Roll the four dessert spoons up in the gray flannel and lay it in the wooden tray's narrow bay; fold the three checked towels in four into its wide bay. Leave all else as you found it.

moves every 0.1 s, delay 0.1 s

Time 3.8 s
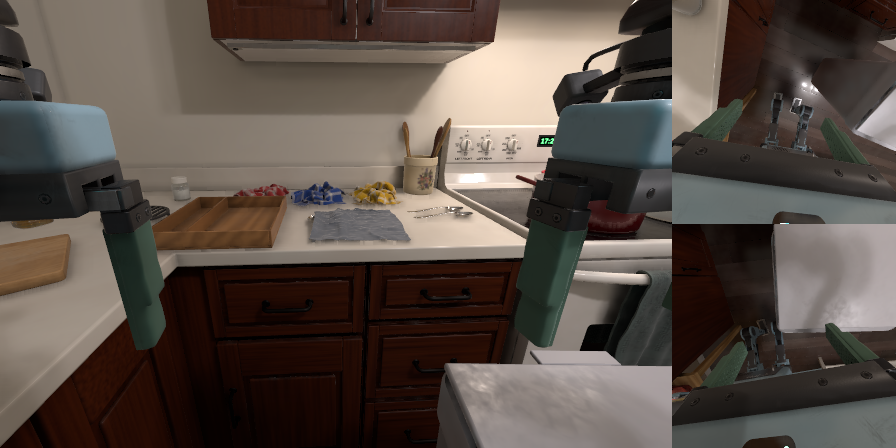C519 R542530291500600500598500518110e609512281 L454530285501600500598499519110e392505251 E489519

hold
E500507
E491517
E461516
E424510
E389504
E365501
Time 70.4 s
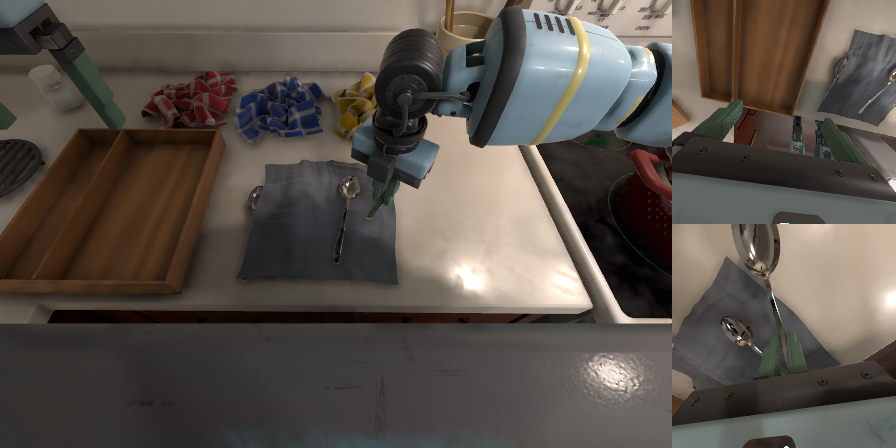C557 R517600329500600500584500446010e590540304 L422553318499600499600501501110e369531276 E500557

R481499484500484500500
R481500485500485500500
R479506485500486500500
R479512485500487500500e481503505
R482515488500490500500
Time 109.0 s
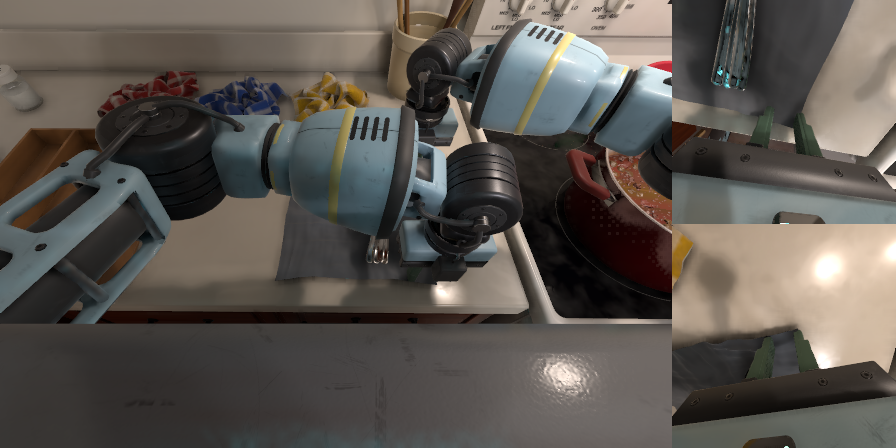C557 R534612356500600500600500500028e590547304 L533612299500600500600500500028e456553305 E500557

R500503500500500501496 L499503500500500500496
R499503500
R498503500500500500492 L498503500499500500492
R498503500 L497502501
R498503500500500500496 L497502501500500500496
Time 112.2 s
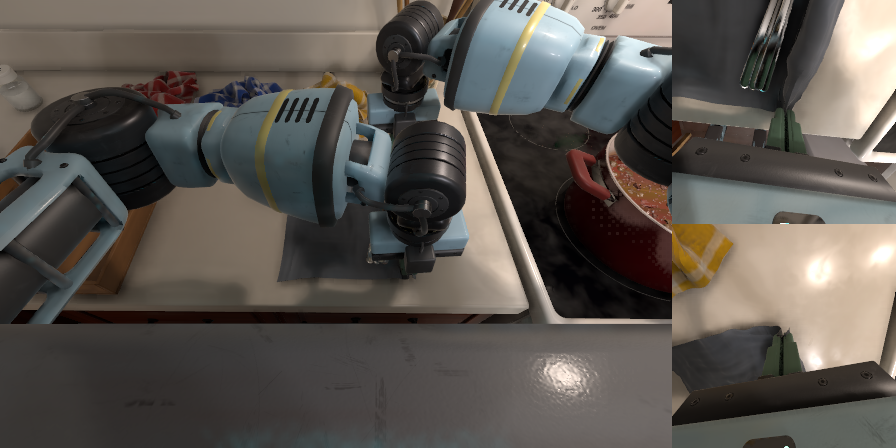C557 R526603356511599500599489500002e578541307 L525605299517599500599483500002e438553308 E500557

R490498500500500495500 L492499500500500492500
R490497500500500495500 L492499499500500493500
R492498500500500496500 L494499499500501494500
R495499500500500497500 L495499500500501496500
R497500500500500498500 L498500500500500498500
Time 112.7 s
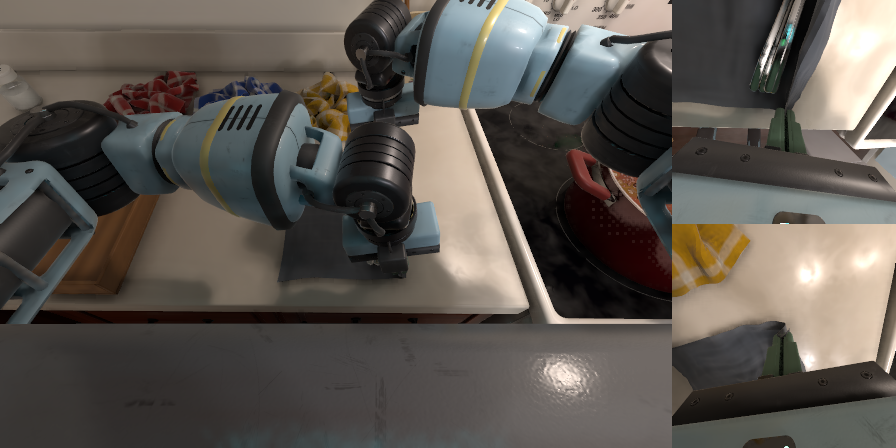C557 R521602356519598500598481500002e571540308 L521604299529596500596471500002e430556307 E500557

L500500500
hold
hold
R500500500
hold
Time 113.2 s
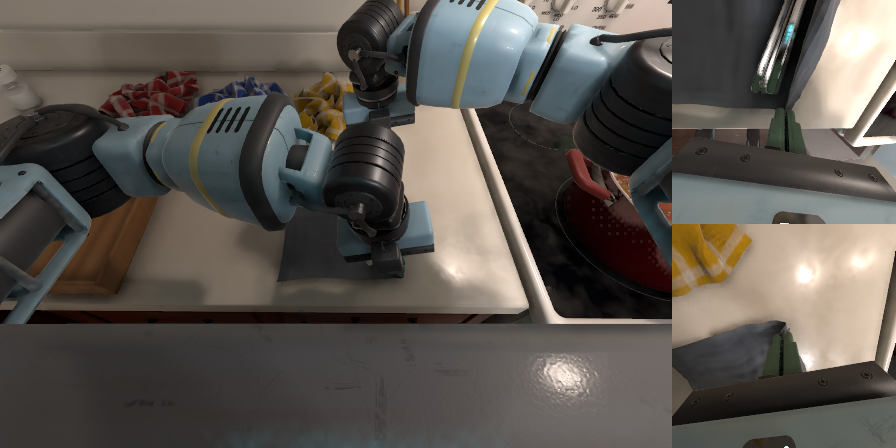C557 R521602356521598500598479500002e570540309 L521604299531595500595469500002e428556307 E500557

R499500500 L499500500
R497499500500500499500 L498500500500500498500
R495499500500500498500 L496500500500500496500
R492499501500500497500 L494501499500500495500
R491499501500500496500 L493501499500500495500
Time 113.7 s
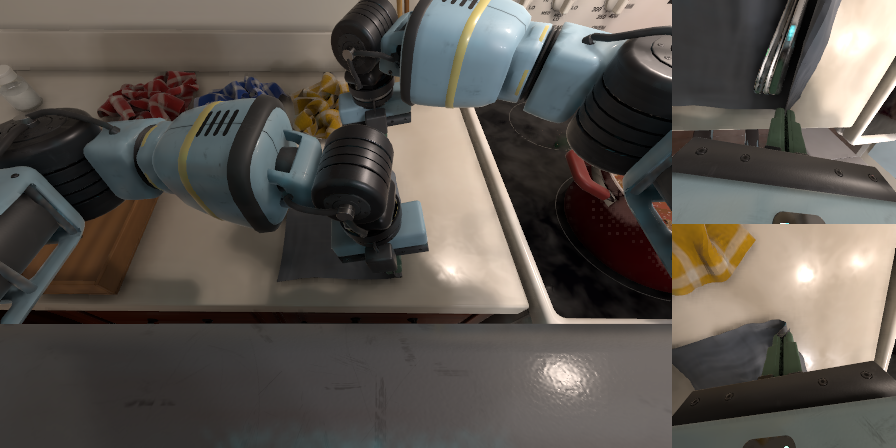C557 R518601356523597500597477500002e566540309 L519604299535594500594465500002e424558306 E500557

R491498500500500496500 L493501500500500495500
R491499500500500496500 L493501499500500494500
R491501500500500496500 L493503499499500494500
R491502500500500496500 L493503500499500495500
R491503500500500497500 L494503500500500495500
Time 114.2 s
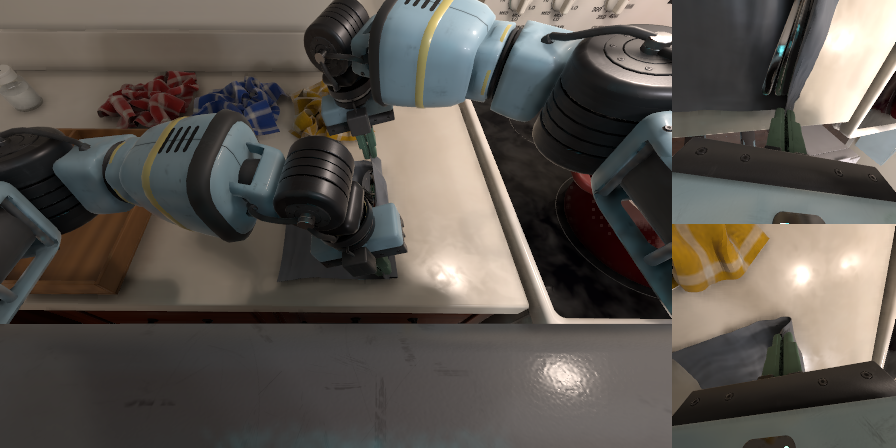C557 R514601356530595500595470500002e559540309 L515605299544590500590456500002e416561304 E500557

R492503500500500497500 L495503500500500495500
R494502500 L496503500500500496500
R496501501500500499500 L497502500
hold
hold
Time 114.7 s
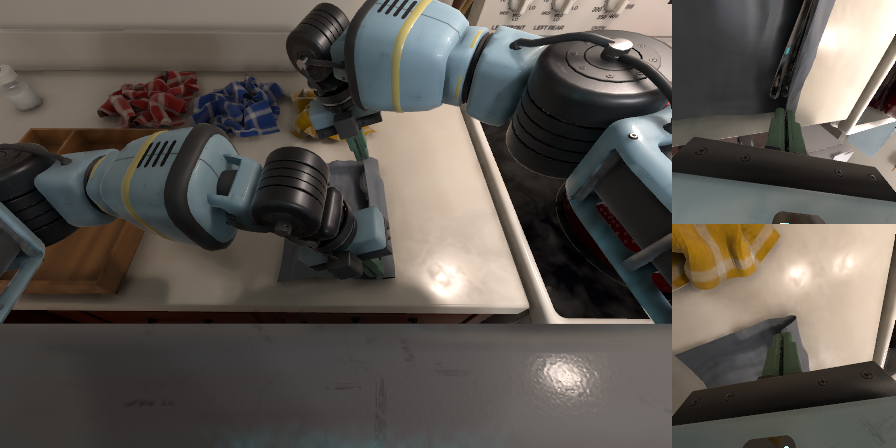C557 R510602356534594500594466500002e552541309 L513606299550587500587450500002e410564302 E500557

hold
R500500500
L499500500
R498501500501500499500 L498501500500500499500
R496503500 L497502500500500498500
R494504500500500499500 L496503500500500497500
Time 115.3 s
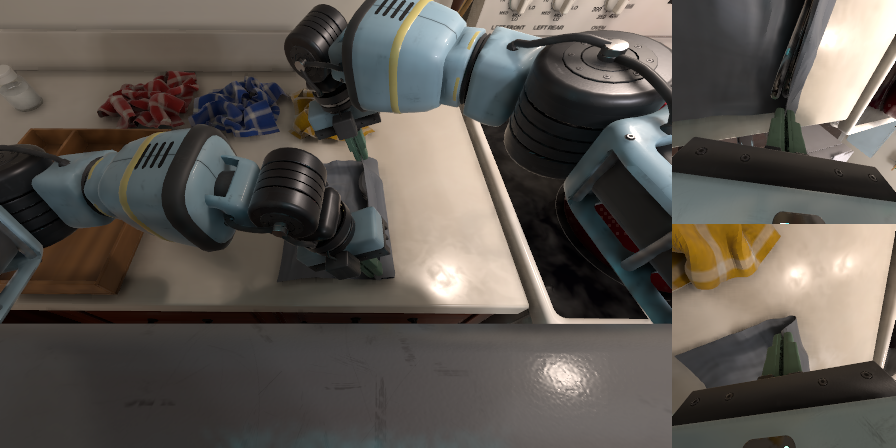C557 R510603356535594500594465500002e551541309 L512606299551586500586449500002e408565301 E500557

R494504500500500498500 L496503500500500497500
R494504500500500498500 L496503500500500497500
R495503500 L496502500500500497500
R496503500500500499500 L497502500
L498502500499500499500
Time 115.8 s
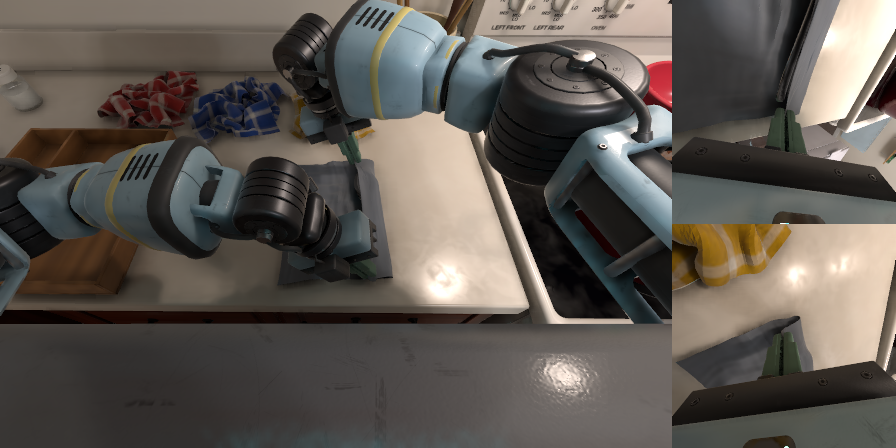C557 R507605356537593500593463500002e546542308 L510608299555584501584445500002e404567299 E500557

R499501500
hold
hold
hold
R500500500500500500514 L500500500501500500514
hold
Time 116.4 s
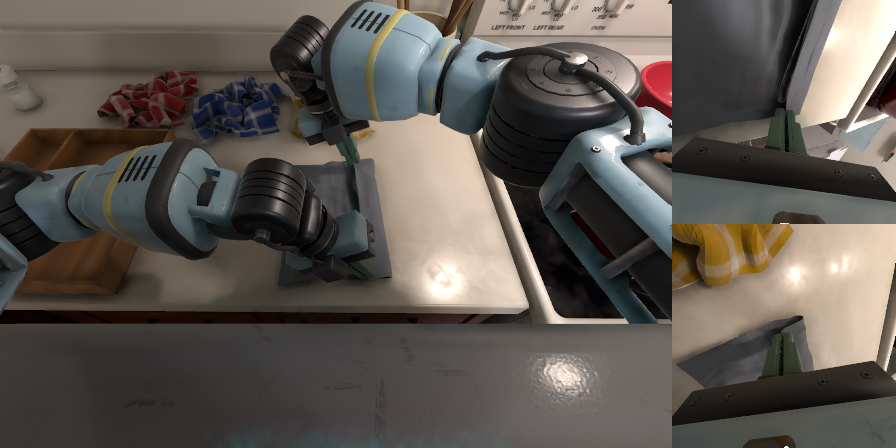C557 R507605356537593500593463500002e545543308 L510608299555583500583445500002e403567298 E500557

hold
hold
hold
hold
R495500500500500501500 L496499500500500501500
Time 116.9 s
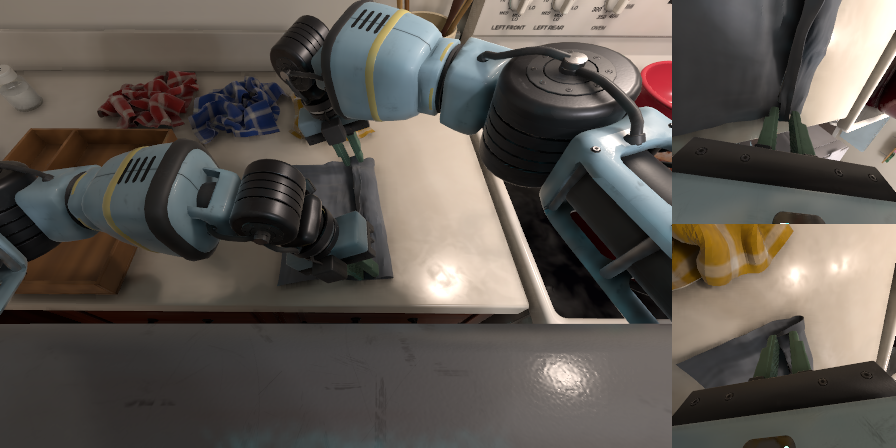C557 R507605356537593500593463500016e545543308 L510608299555583500583445500016e403567298 E500557

R490500500500500502500 L491498500500500503500
R486499500500500503500 L485496500500500506500
R484497500501500505503 L482495500500500508503
R485493499502500507500 L482492501500500508500
R487490499502500508500 L484489501499500509500
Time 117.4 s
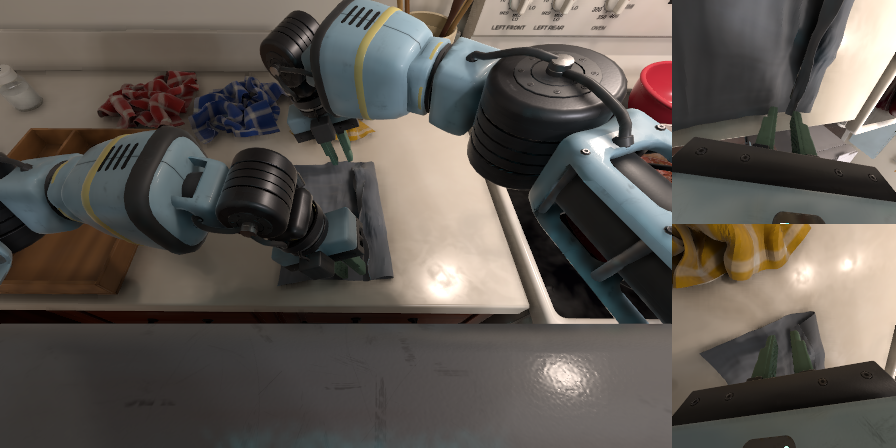C557 R500604356531595501595469500019e542543307 L503606299547588501588453500019e401563298 E500557

R488490500502500509500 L484487501500500509500
R488491499502500509504 L484489501500500509504
R488493499503499510500 L482492501500500511500
R486496499503499511500 L480495501500500512500
R486500500502499512500 L479499500500500513500
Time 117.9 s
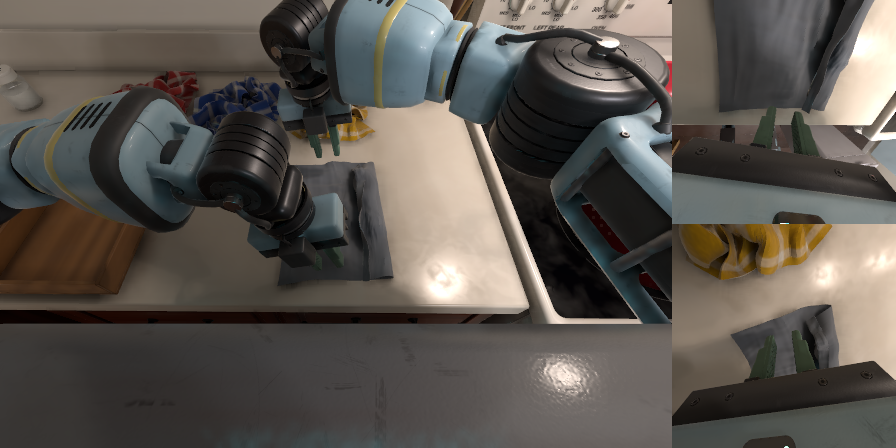C557 R492599356512599506599488499023e549540308 L492600299528596500596472500023e401553301 E500557

R485503499502499512504 L478501501500500514504
R484504499502499512500 L477502501500500515500e504485503
R485504499502499513500 L477502501500500514500e504486503
R488503500501499511500 L482501501500500511500
R492502500501500507500 L488501500499500508500
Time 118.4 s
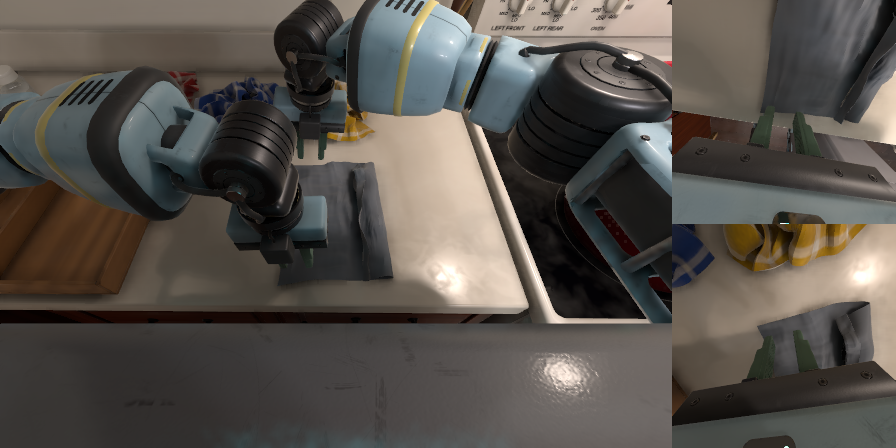C557 R484601355489599509599511501027e555544309 L481601299503600500600497500027e402547302 E500557

R494499500501500504500 L493499501500500504500
hold
hold
hold
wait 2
R498503500498500498500 L500503499
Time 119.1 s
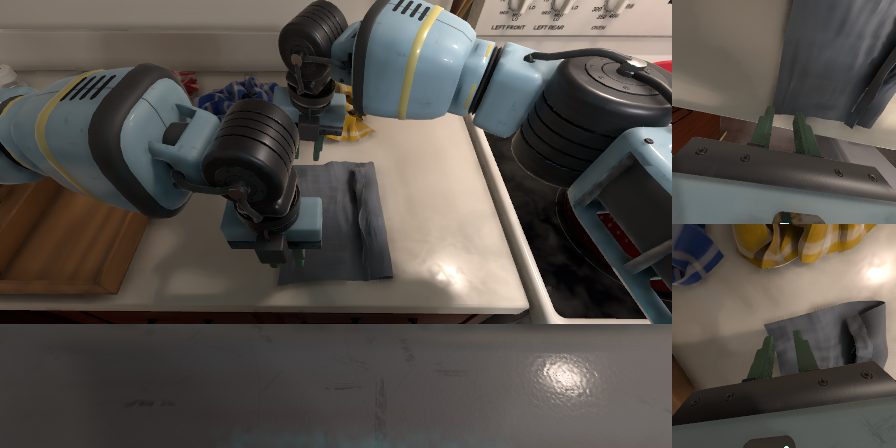C557 R483601355486598510599514501027e556545309 L479601300500600500600500500027e402546302 E500557

R495507501497500495495 L499507499500500500495
R490510501495500493500 L498511499
R489512501494500492500 L497513500
R490514500495500493500 L497514499
R493515500497501495500 L498515499
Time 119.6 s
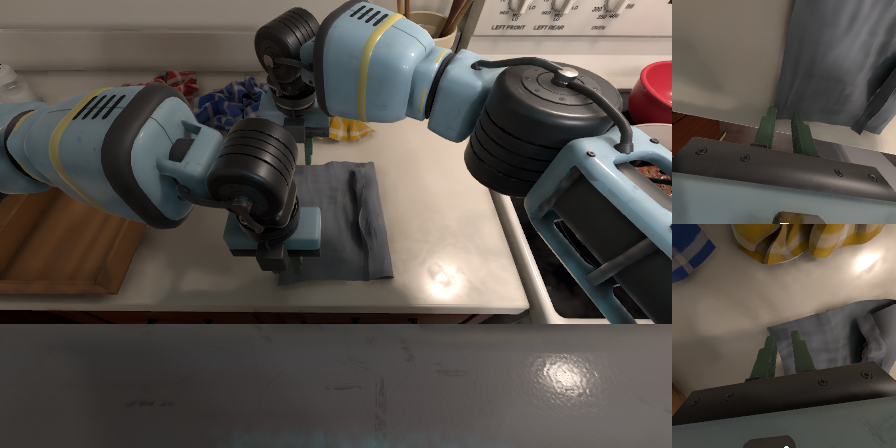C557 R479606356498600501600502501022e540546306 L478607299500600500600500500022e402549302 E500557

R496514500 L500513499
R499511500500500499497 L501509500500500500497
R500505501 L500505500
hold
L500500500
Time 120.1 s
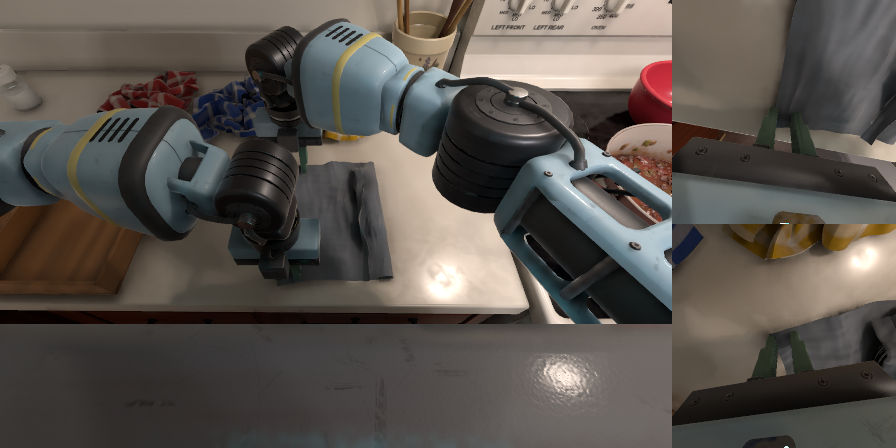C557 R478611356500600500600500500019e535549305 L478611299500600500600500500019e401552301 E500557

hold
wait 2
R500501500
R500502500 L500501500
R500503500 L500502500
R500502500 L500503500
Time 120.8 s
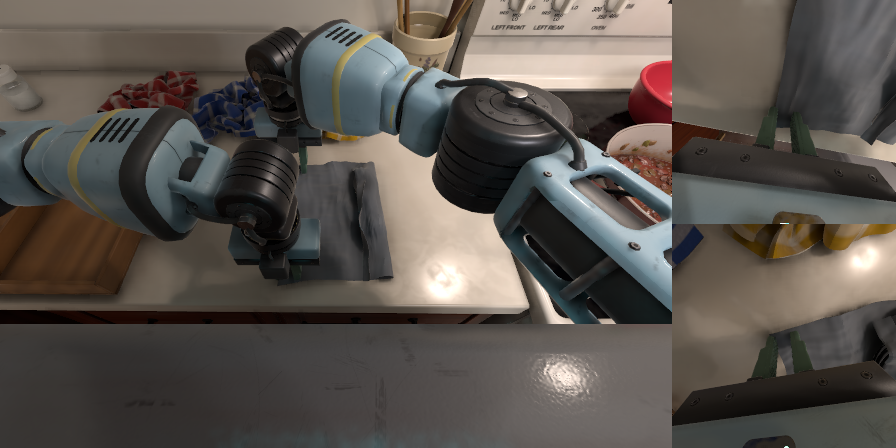C557 R478612356500600500600500500019e535549305 L478611299500600500600500500019e401552301 E500557

R500503500
hold
R501503500499500500497 L500503500500500500497
L501503500
R502503500500500500496 L501503500500500501496
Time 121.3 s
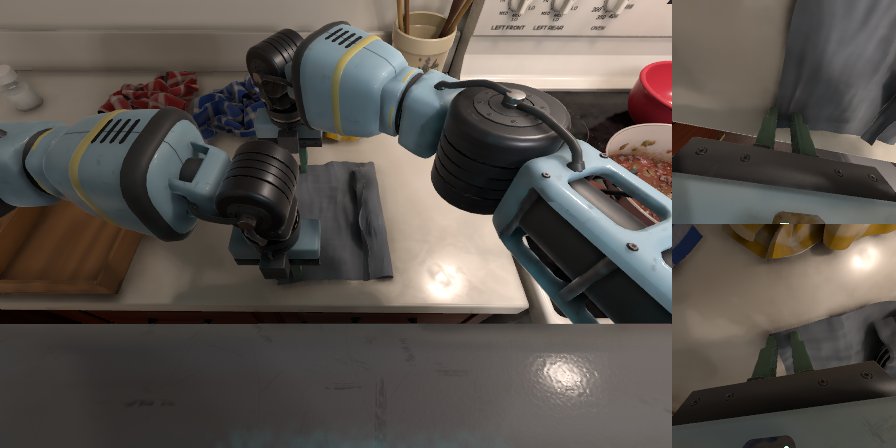C557 R478612356500600500600500500016e534549305 L478611299500600500600500500016e402552301 E500557

R503503500 L502503500
R503502500500500500497 L502502500500500500497
R503502500 L502502500
R503502500500500500497 L502502500500500500497
R503502501 L502502500
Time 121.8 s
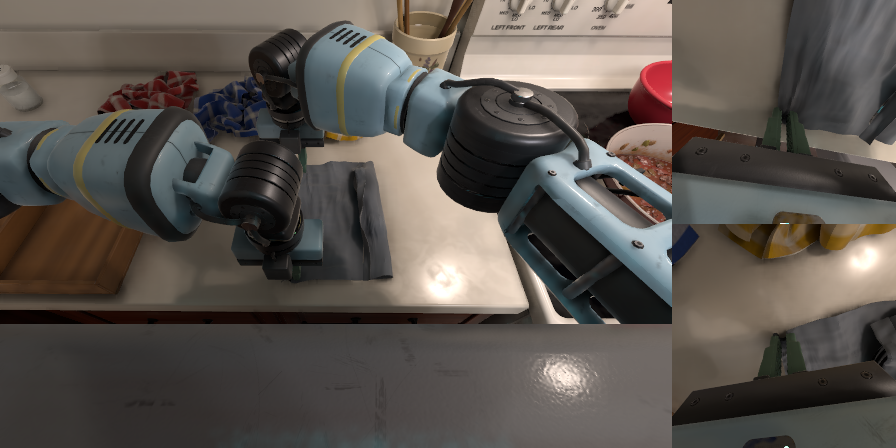C557 R479612356500600500600500500003e537549305 L479611299500600500600500500003e403552302 E500557

R503502501499500500495 L502502500499500500495
R503503500 L502503500
L502503500
hold
L500502500
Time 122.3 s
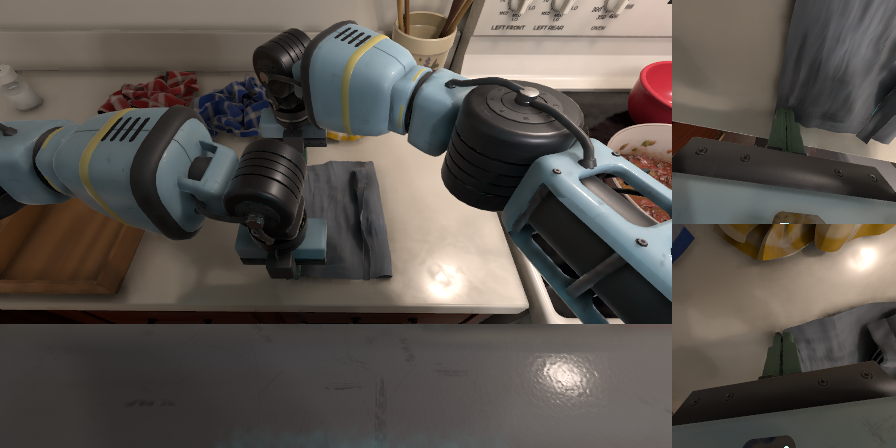C557 R480612356500600500600500500001e538549306 L480611299500600500600500500000e404552302 E500557

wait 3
R502500500 L501501499
R503498500 L502498499
R504494501 L503495500
R504490501501500500500 L503492500501501500500
R504489500 L503490499
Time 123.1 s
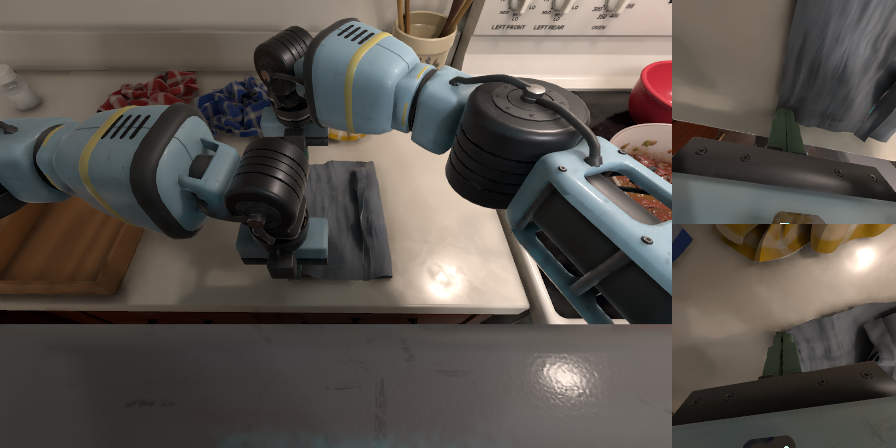C557 R481610356500600500600500500001e540548306 L481610299500600500600500500000e405551303 E500557

R504490499 L504491499
R503492500 L503493500
R502495501 L502495500
hold
hold
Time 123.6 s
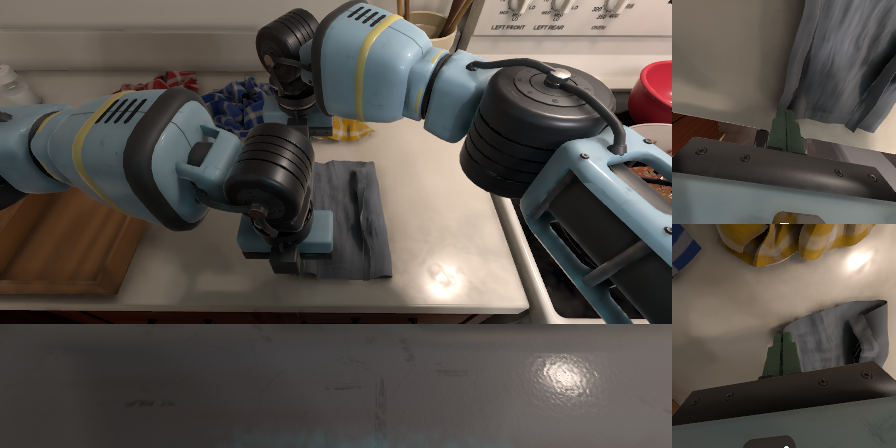C557 R482606356500600500600500500001e542546307 L482606299500600500600500500000e406549303 E500557

R500500500 L500500500
hold
R501499500
R504497500 L503497500
R507493500 L507493500
R512489500500500501500 L512488500
R515486500 L515486500
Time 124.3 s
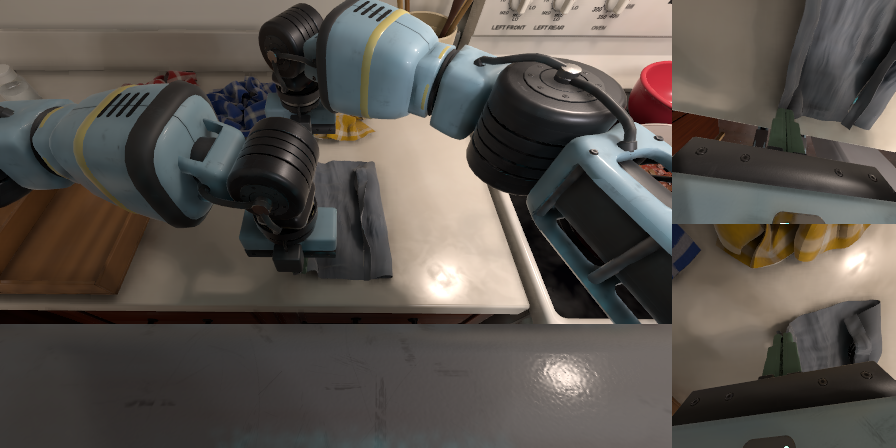C557 R485603356500600500600500500001e547544308 L484603299500600500600500500000e409548305 E500557

R517485500500500502500 L517486499
R517486500500500503500 L517486499
R518488500 L518488500
R519489499499500503500 L519490500
R519491500499500504500 L519491500
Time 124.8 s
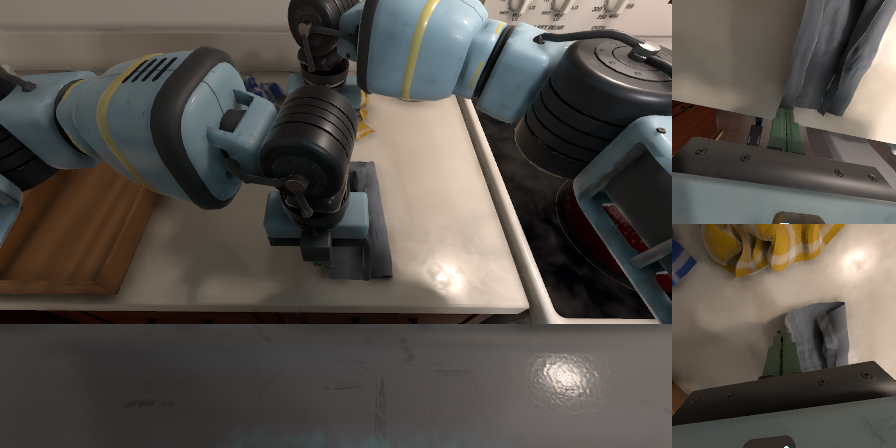C557 R493596356496600501600504500001e557541309 L493596299500600500600500500000e417545307 E500557

R520492500500500504500 L520492500
R520493500500500503500 L521494500
R521494500500500503500 L521496500
R520497500500500504500 L520498500
R520500500500500505500 L520500499500500501500
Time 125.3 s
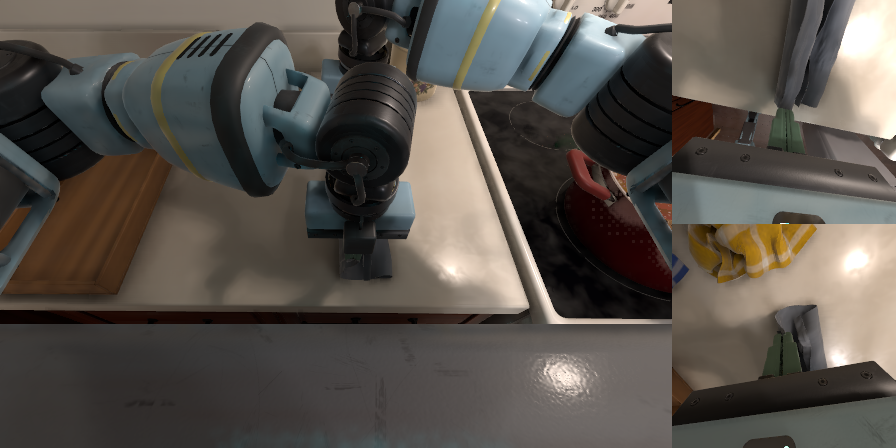C557 R505591356488599501599512500001e574541308 L505592299500600500600500500000e431542309 E500557

R519502500500500505500 L520502499500500502500
R519504500500500504500 L521505500500500502500
R518507500500500504500 L520508500500500502500
R517510500499500505500 L519510500500500502500
R516512500499500505500 L518511500500500502500
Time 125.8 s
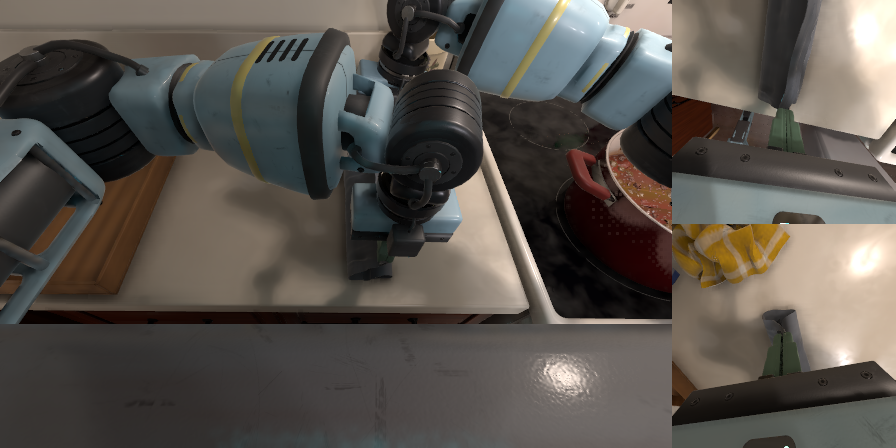C557 R516594356480598501598520500001e587545305 L517595299496600500600504500000e444543308 E500557

R514513501500500505500 L517513500500500502500
R512515501500500505500 L516515500501500502500
R511516500500500504500 L515516500
R508514500500500503500 L511514500500500501500
R505509500501500503500 L507509500
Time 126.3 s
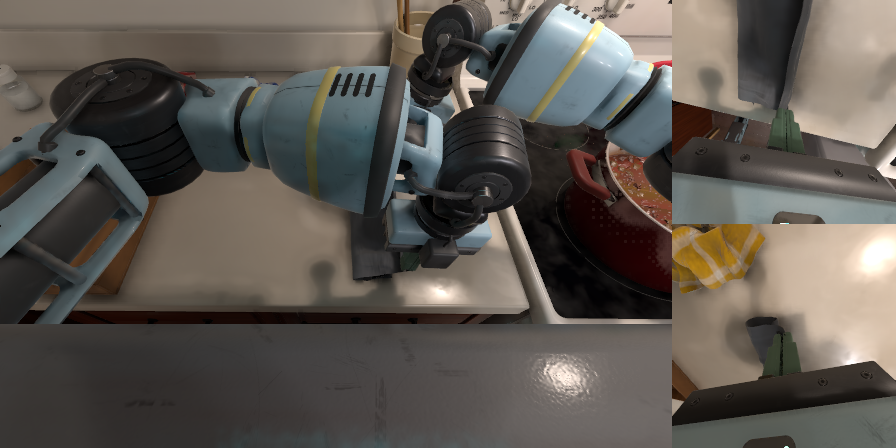C557 R523601356472596500596528500001e593550302 L525602299492600501600508500000e453546307 E500557

R503505500 L504505500
L501502499500500500500
hold
L500500500
hold
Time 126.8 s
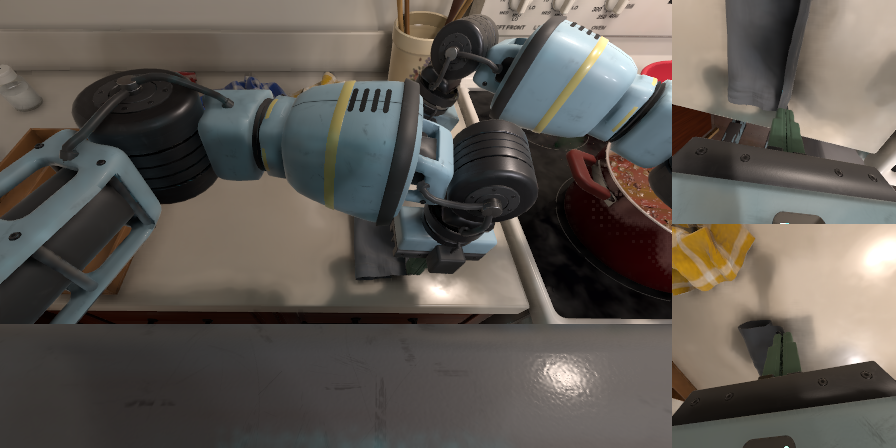C557 R524603356469595501595531500001e595552301 L527605299491600501600509500000e456547306 E500557

hold
R500501500 L501501500
R501503500 L502503500500500501500
R502505500 L504505500
R502506500 L506506500
R502507499 L507506500500500501500
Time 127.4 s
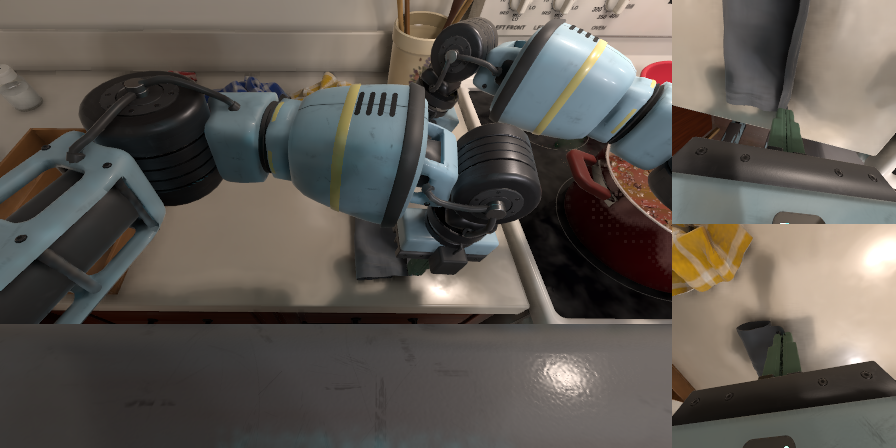C557 R525605356469595501595531500001e596552301 L528606299490600501600510500000e458548305 E500557

R502508499 L506506500
R502507500 L506507500
R501507500 L506507500
R500506500 L504506500
R500504500 L503504500
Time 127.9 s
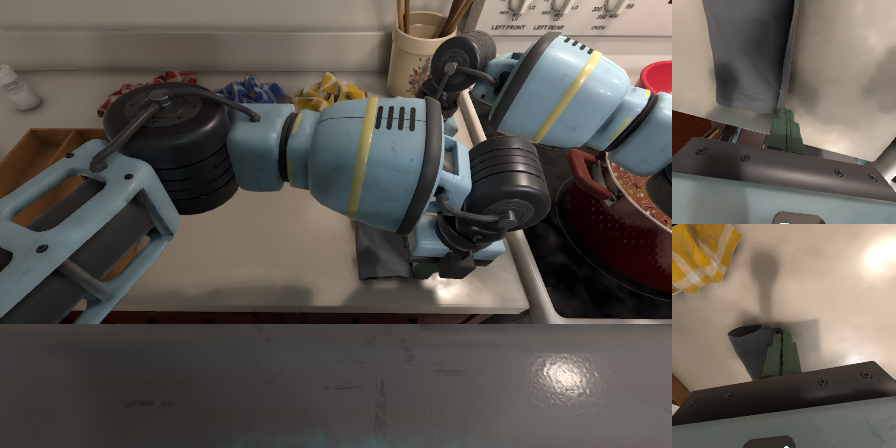C557 R526609355470595501595530500001e596554300 L532610299489599501599511500000e461549304 E500557

R500502500
hold
hold
hold
R500500501500500500513 L500500500500500500514
hold
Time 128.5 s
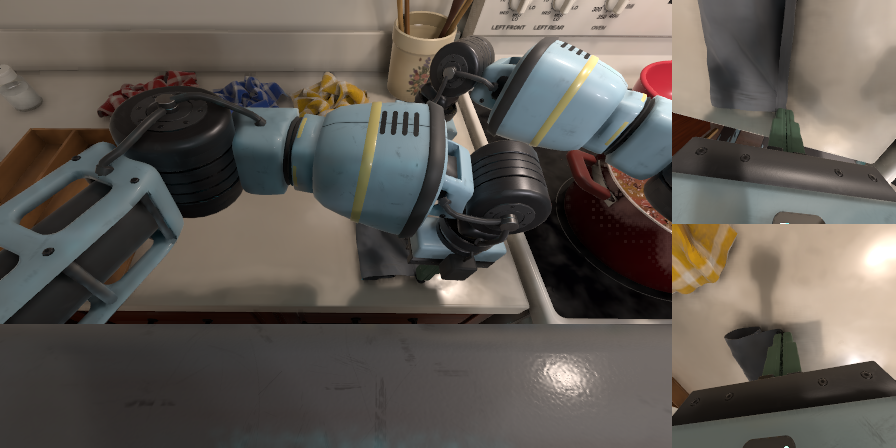C557 R526610356470595501595530500001e596555300 L532610299489599501599511500003e462550304 E500557

hold
hold
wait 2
R507499499 L504499500500500502500
R513495499499500499506 L507495500500500503506
R517486499500500496500 L505487500500500500500
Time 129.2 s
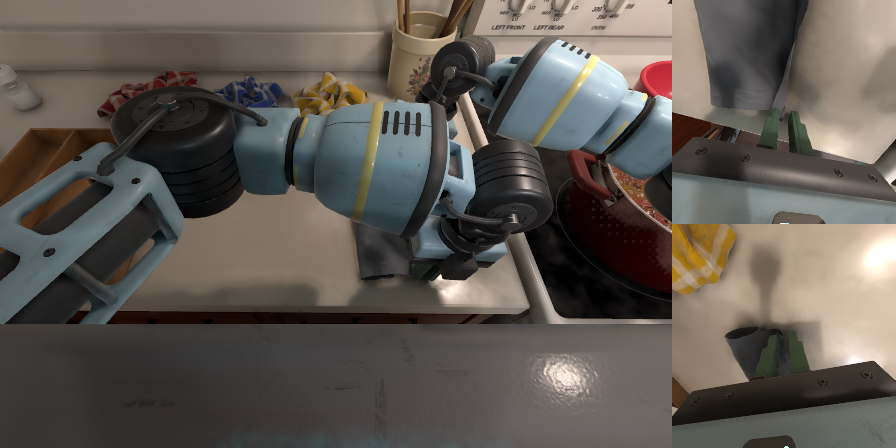C557 R528609355470595500595530500015e598554299 L533610299488599501599512500014e465549303 E500557

R518478498500500493504 L500480502500500497507
R517475496500500491500 L495477504500500496500
R517477494500500491503 L491478506500500495509
R518480491500500493500 L485483510500500494500
R518483489500500494503 L480487515500500494509
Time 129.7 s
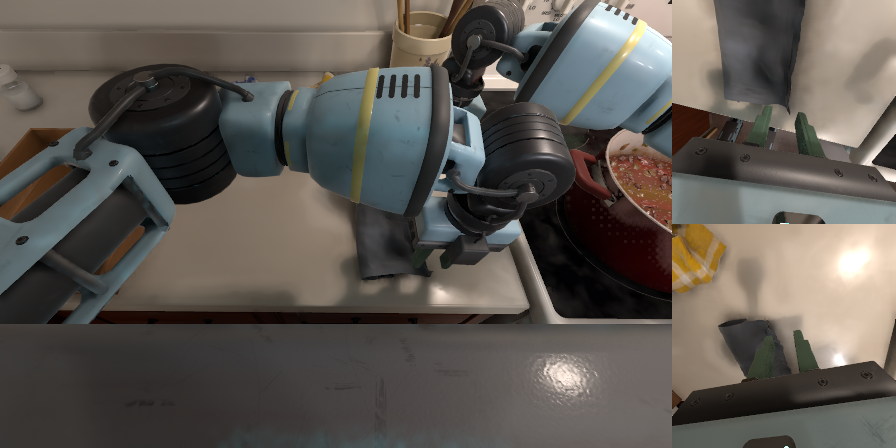C557 R536599354482598501598518500027e601547299 L532600301493600501600507500035e460545305 E500557

R518485488499500495500e513487492 L477490517499500495500
R518485487499500496500 L476490518499500495509
R519485487500500496500 L477491517500500495500
R519486487500500496505 L477491517500500495509
R519486487500500496500 L477490517500500495500
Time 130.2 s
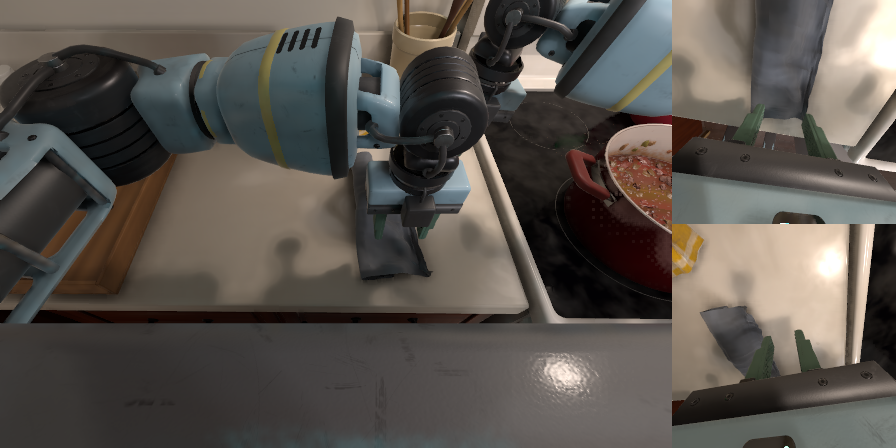C557 R548589347492600501600508500035e610540293 L519594311505600501600495500060e438543309 E500557

R518486487499500496503 L477490518500500494509
R518485487499500496500 L477491517500500494500
R518486488500500496500 L477491516500500495505
R515489490500500497500 L482492514500500496500
R510492493500499498500 L487495510500500497500
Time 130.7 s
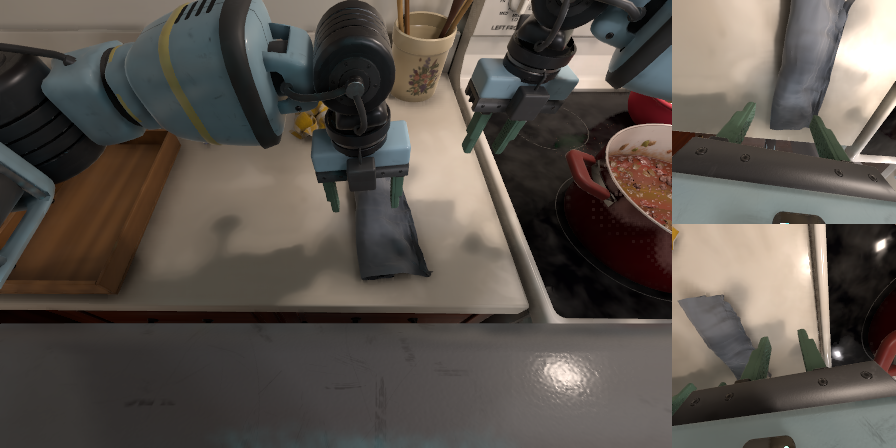C557 R558581340499600501600501500038e616536288 L506588320515599501599485500076e421544308 E500557

R505496497 L494498505
L498499502
hold
R500500500
L501501500
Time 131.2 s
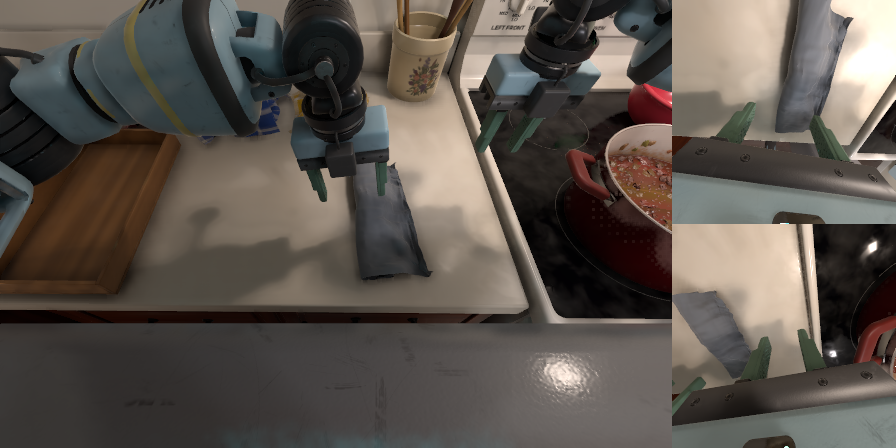C557 R560580338500600501600500500038e617536287 L503587322517598501598483500076e419544307 E500557

L503503502500500502500
L505507504500500503500
L509510507500500504500
L512513510500500506503
L513514511500500507500
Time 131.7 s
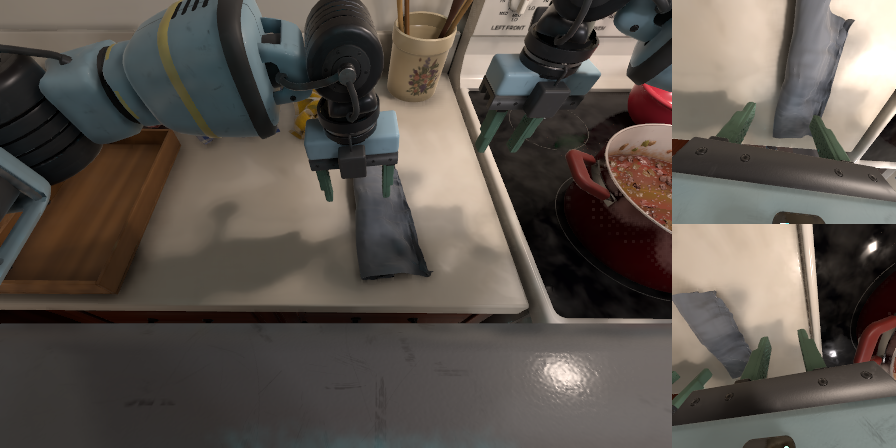C557 R560580338500600501600500500038e617536287 L507592325510599500599490500080e427544309 E500557

L513514510500500506500
L511515509500500505500
L510516508500500505500
L507518506500500504500
L504520503
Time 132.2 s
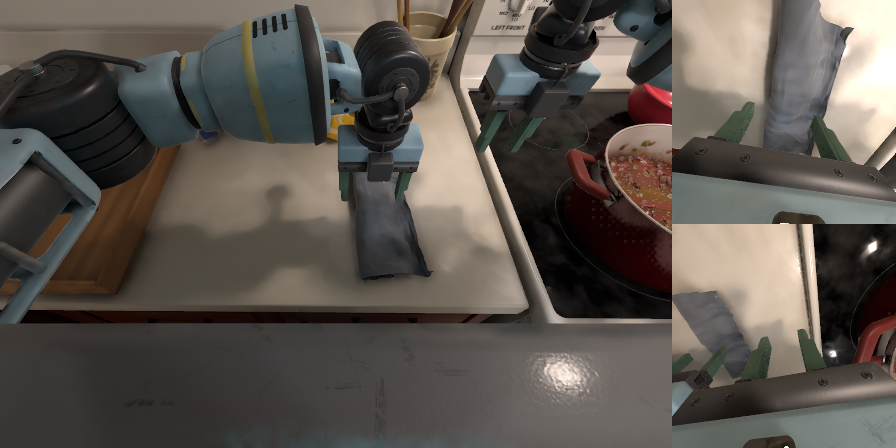C557 R560580338500600501600500500038e617536287 L513600330500600500600500500079e439546309 E500557

L501522501
L500521501501500500500
L500518500
L501513500
L501506500
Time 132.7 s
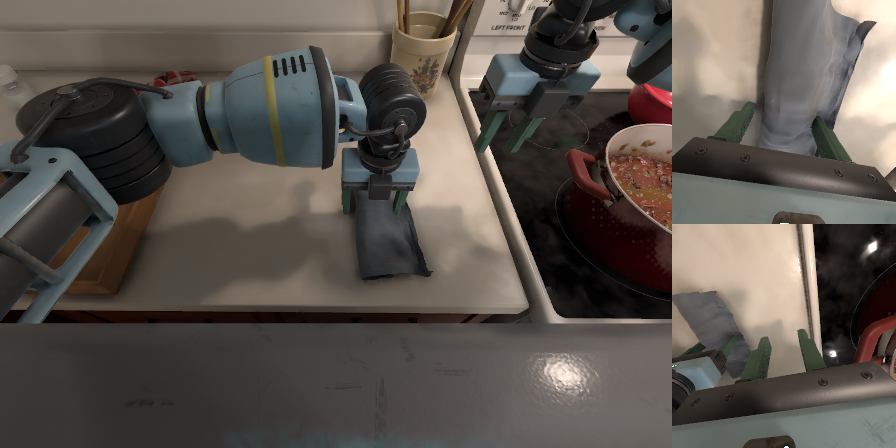C557 R560580338500600501600500500038e617536287 L513611330500600500600500500079e440551308 E500557

hold
hold
L499500500500500500497
hold
L500500500500500500496
hold
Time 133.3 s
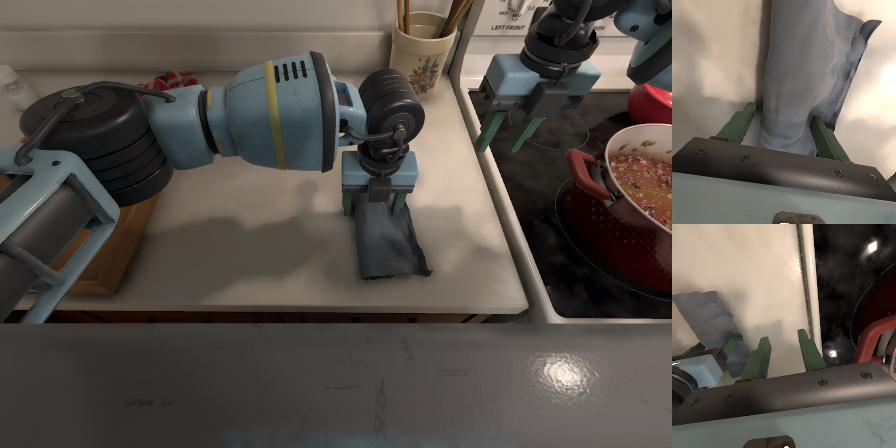C557 R560580338500600501600500500038e617536287 L513611330500600501600500500072e440552308 E500557

L500500500500500500497
L500500500
L500500500500500500497
hold
L500500500500500500497
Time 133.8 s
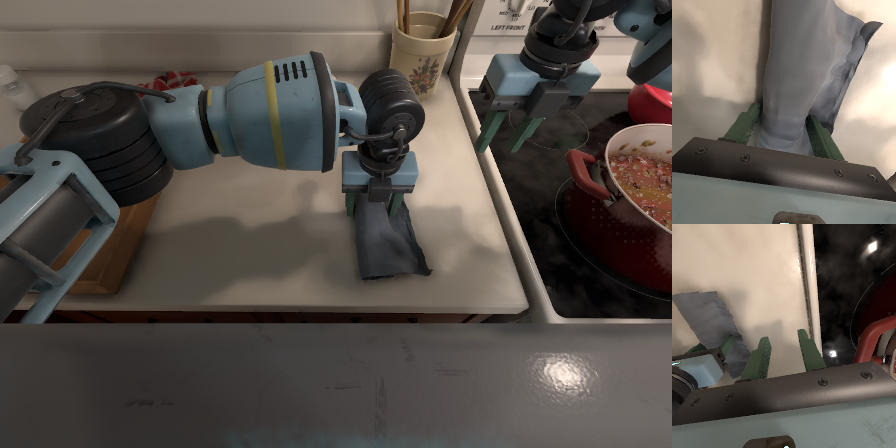C557 R560580338500600501600500500038e617536287 L513611330500600501600500500066e440552308 E500557

hold
L500500500500500500497
hold
L500500500500500500497
hold
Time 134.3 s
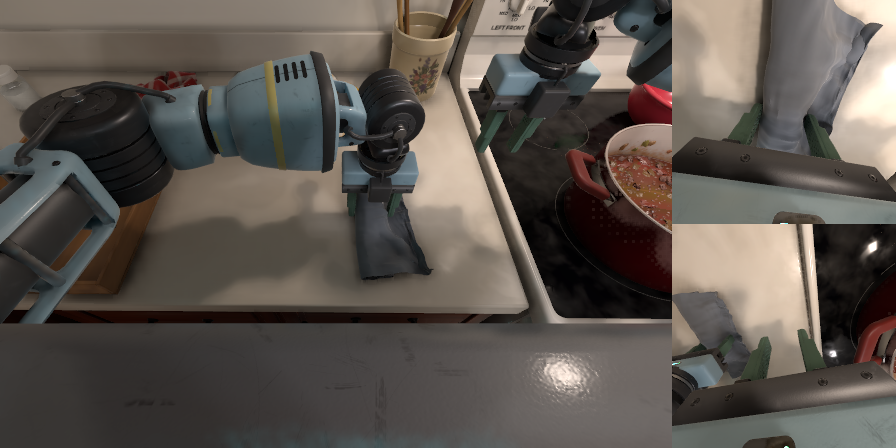C557 R560580338500600501600500500038e617536287 L513611330500600501600500500057e440552308 E500557

L500500500500500500497
hold
L500500500500500500497
hold
L500500500500500500497
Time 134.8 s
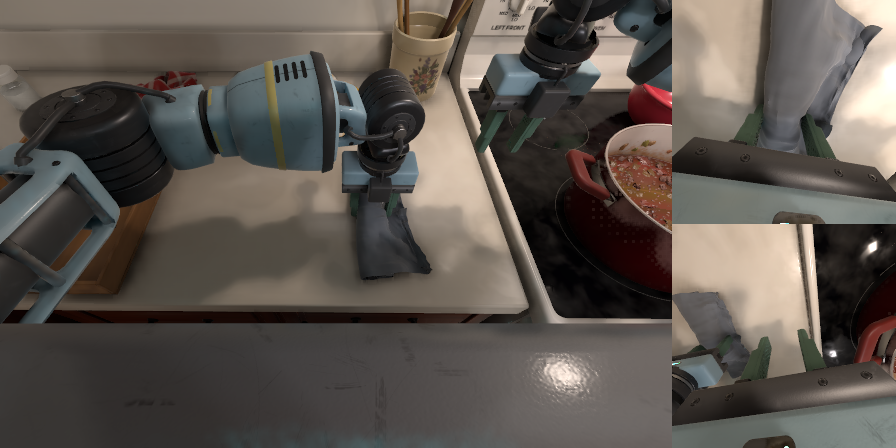C557 R560580338500600501600500500038e617536287 L513611330500600501600500500051e440552308 E500557

hold
L500500500500500500497
hold
L500500500500500500497
hold
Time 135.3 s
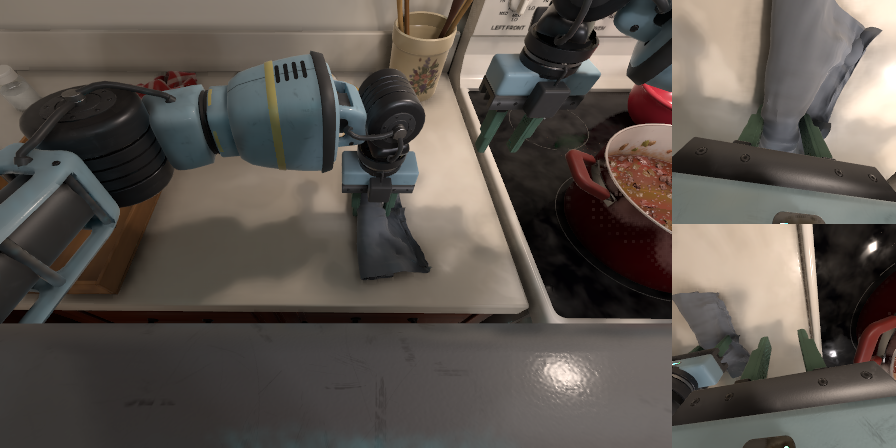C557 R560580338500600501600500500038e617536287 L513611330500600501600500500042e440552308 E500557

L500500500500500500497
hold
L500500500500500500497
hold
L500500500500500500497
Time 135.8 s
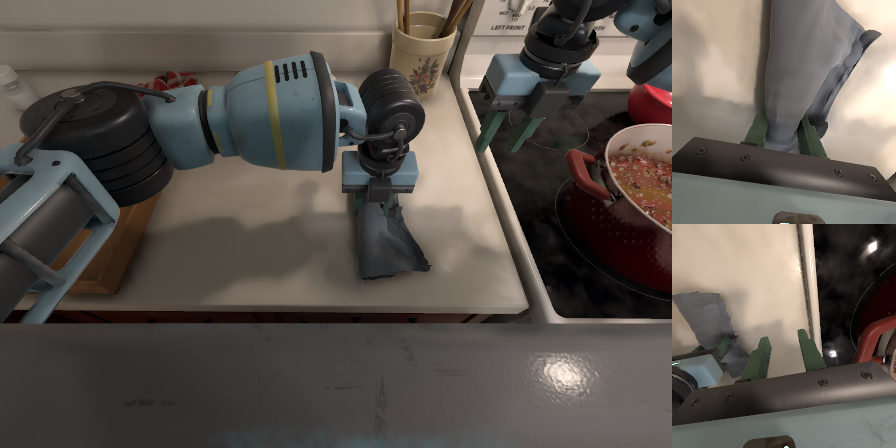C557 R560580338500600501600500500038e617536287 L513611330500600501600500500036e440552308 E500557

hold
L500500500500500500497
hold
L500500500500500500497
hold
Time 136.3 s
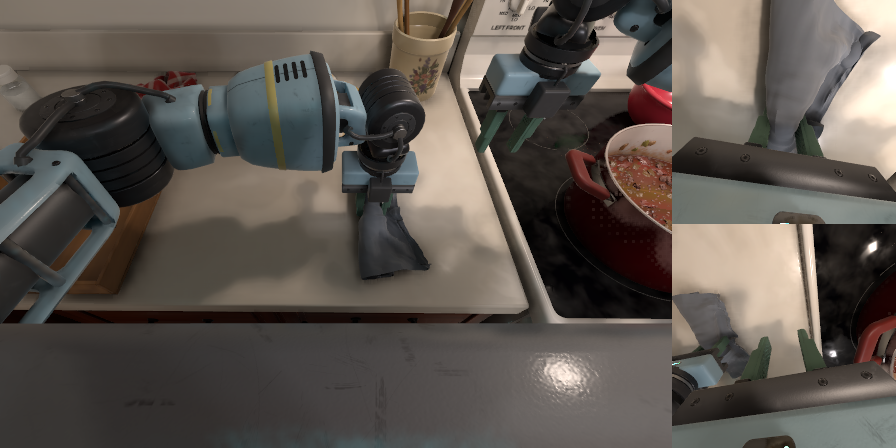C557 R560580338500600501600500500038e617536287 L513611330500600501600500500027e440552308 E500557

hold
hold
hold
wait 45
L500500500500500500497
hold
